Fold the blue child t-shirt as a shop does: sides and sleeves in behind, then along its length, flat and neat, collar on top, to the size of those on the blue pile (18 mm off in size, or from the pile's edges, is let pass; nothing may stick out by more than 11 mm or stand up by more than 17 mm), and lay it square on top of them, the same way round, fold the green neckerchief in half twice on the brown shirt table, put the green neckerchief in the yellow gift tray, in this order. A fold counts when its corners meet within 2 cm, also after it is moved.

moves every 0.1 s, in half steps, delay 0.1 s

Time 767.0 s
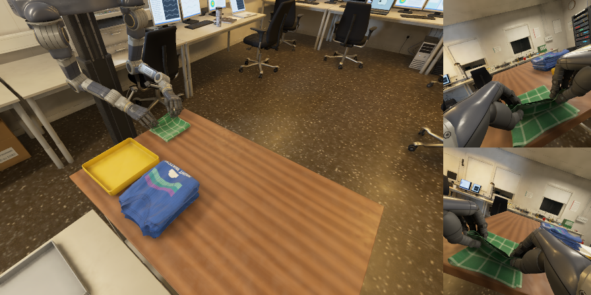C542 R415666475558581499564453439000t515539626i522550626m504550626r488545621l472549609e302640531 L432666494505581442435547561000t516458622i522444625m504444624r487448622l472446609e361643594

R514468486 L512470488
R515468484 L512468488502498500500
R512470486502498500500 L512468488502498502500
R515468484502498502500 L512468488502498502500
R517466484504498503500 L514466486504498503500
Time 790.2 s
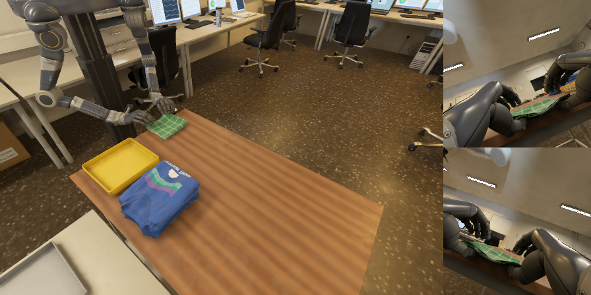C542 R407672482588543480537412471030t515524624i521568626m504570626r487569621l473571609e284639492 L422672501539543419463588529028t515474624i521431625m504430625r487433622l472431610e377639617

R498504502t500503500i500497500m500496500r500497500l500497500 L498502502t500493499i500503500m500502500r500502500l501503499
R498502502t500502500i500498500m500498500r500494500l500495500 L498504502t499500500i501500500m499500500
R497502504t501506499i500496499m500498499l500496500 Lt500496499i500503500m500502500r500503500l500503500
R497502504t500499500i500499500m500499500r500498500l500498500 L498502502t500500501m500503500r500501500l500500501
R498502502t500504499i500497499m500498499r500497500l500497500 L498502502t500498500i500504500m500504500r500502500l500501500
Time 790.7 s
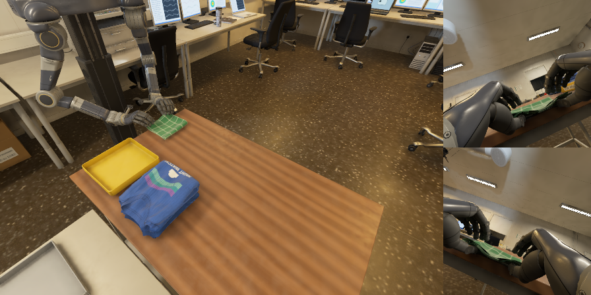C542 R407673483588543480537412471019t516530624i521563625m504565625r487562622l472564609e285639492 L422673502539543419463588529021t515469624i521435625m504433625r487437622l472435609e377639617

R498502502t499500501i500499501m500498501r500501500l500501500 L498504502i500503500m500504500l500501500
R498502502t500501500i500499500m499500500r500498500l500498500 L498504502i500501500m500500501r500503500l500504500
R497504504t500506499i500497500m500498500r500498500l500498500 L497502504t501493498i500503499m500501499r500503500
Rt500504500i500495500m500495500 L495502503t500497500i500504500m500505500r500503500l500503500
R498502502 Lt500498501m500505500l500502500
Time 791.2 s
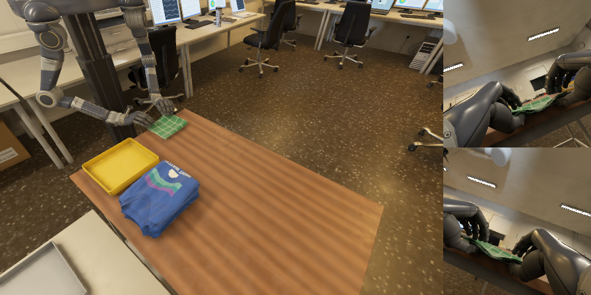C542 R406674483588543480537412471014t515533623i521561625m504563625r487559622l472562609e285639492 L421674502539543419463588529013t516465623i521439625m504436625r487440622l472438609e377639617

R496504501t500501501i500496500m500495500r500497500l500497500 L498502502t499500501i500503500r500503500l500503500
Rt500503501m500496500r500498500 L498504502t500498501i500503500m500504500
R498504502t500502499m500499499r500494500l500494500 Lt500495498i500503499m500502499r500505500l500505500
R498502502t501508497i500495498m500497499r500494500l501494500 L498502502t501489496i500506498m500504498r500505500
R497502504t500505500i500496500m500495500l501494500 L498502502t502484494i499509497m500505498l500504500
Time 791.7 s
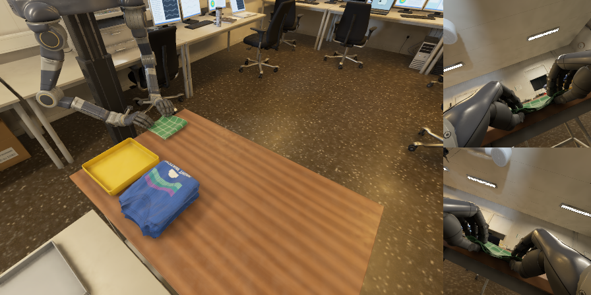C542 R406675483588543480537412471004t515537624i521556625m504557625r487555622l472556610e285639492 L421675502539543419463588529003t515462623i521444625m504443625r487445622l472443609e377639617

Rt499501501m500496501r500495500l500494500 Lm500504499r500503500
Rt499502501i500496501m500496501r500495500 L500500502
Rt500506500i500494500m500494500
Ri500493498m500493499
Rt500508499i499496499m500497499 Ll500501500
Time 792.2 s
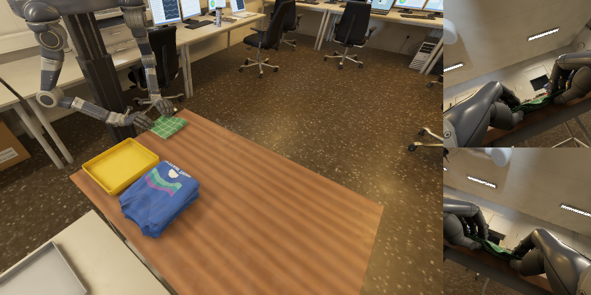C542 R406675484588543480537412471001t515537626i522553626m504552627r487549623l472549610e285639492 L421675503539543419463588529000t515460623i520445625m504445624r487447622l472446609e377639617

Rt501514496i499492498m501495497
Rt501520493i498488496m501493496
Rt502524491i499486495m501491496 Lm500503499
hold
hold
hold
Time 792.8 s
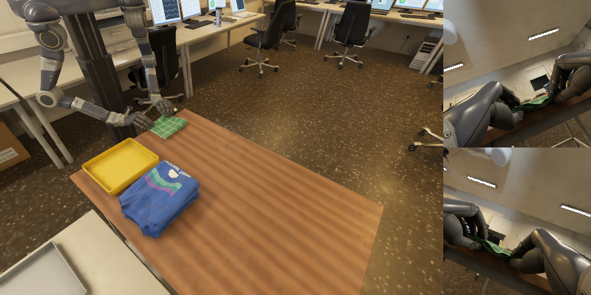C542 R406675484588543480537412471000t516537626i523551626m504553627r487549623l472549610e285639492 L421675503539543419463588529000t515460623i520445625m504445624r487447622l472447609e377639617

hold
Re500502514
Re498502528
Re499502534
Re499502532
Re499502532
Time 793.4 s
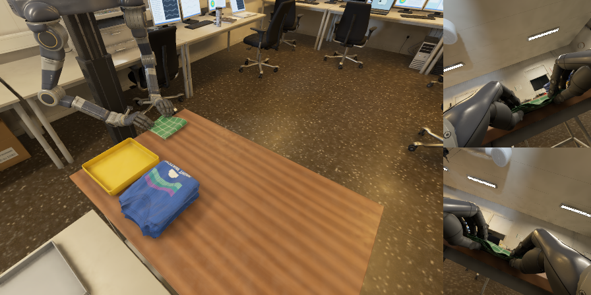C542 R406675484588543480537412471000t516537626i523551626m504553627r487549623l472549610e284640499 L421675503539543419463588529000t515460623i520445625m504445624r487447622l472447609e377639617

Re501502533
Re503502533
Re503500531
R500498500
R500496500502500502500e499498516 L500496500502500500500
